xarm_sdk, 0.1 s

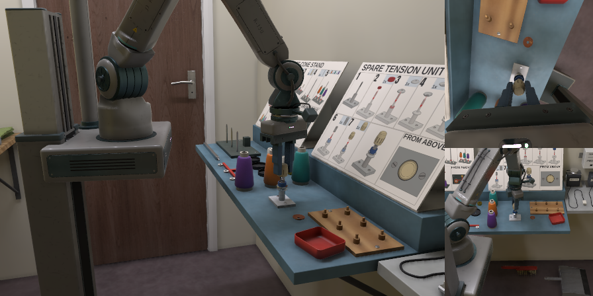R 463 -183 91, 0 0 -100, -86 -50 0, 25. Base. Camera 255 -1034 365, 7 97 -25, 100 -7 -1
arm.set_servo_cartesian([463.3, -183.1, 90.9, -179.9, 0.1, -59.8])
arm.set_gripper_position(191)
base.move(0.0, 0.0, 0.0)

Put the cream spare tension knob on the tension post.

arm.set_servo_cartesian([464.2, -181.3, 90.8, -179.9, 0.1, -88.3])
arm.set_gripper_position(0)
